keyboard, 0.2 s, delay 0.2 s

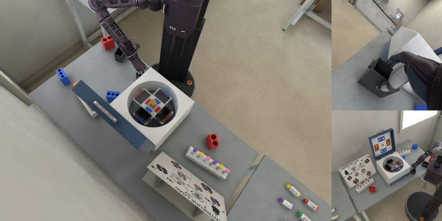R -36 1130 725, 17 97 -17, 69 -24 -69, 46, tips 13 8 105, 20 66 105, 6 66 105, -8 34 50, -17 33 46. Base. Camera 1932, 9 92 38, 100 -10 0

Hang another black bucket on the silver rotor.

> a2 r3 w2 x15
